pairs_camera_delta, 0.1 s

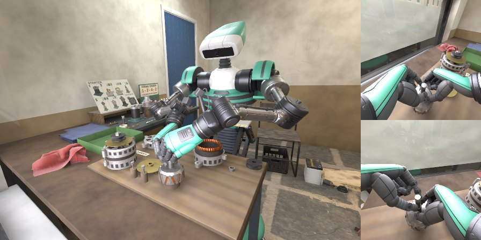R -34 136 565, 29 90 -31, -90 15 -41, 7, tips 15 31 125, 15 63 126, 6 43 74, -10 40 66, -21 39 60. L -32 102 547, -24 61 75, 90 -15 40, 8, tips 15 -29 124, 16 -61 126, 7 -43 74, -10 -41 66, -22 -39 60. Base. Camera 371, -5 -97 -25

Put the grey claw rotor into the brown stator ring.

R: position x=+0 y=+0 z=+0 grip=-7 thumb thumb_x=+0 thumb_y=+7 thumb_z=-2 index index_x=+1 index_y=-7 index_z=-2 middle middle_x=+0 middle_y=+1 middle_z=+0 ring ring_x=+0 ring_y=+0 ring_z=+0 little little_x=+0 little_y=+0 little_z=+0 | L: position x=+0 y=+0 z=+0 grip=-6 thumb thumb_x=+0 thumb_y=-4 thumb_z=+0 index index_x=+1 index_y=+6 index_z=+0 middle middle_x=+0 middle_y=+0 middle_z=+0 ring ring_x=+0 ring_y=+0 ring_z=+0 little little_x=+0 little_y=+0 little_z=+0 | base forward=+0 left=+0 turn_left=+0.0
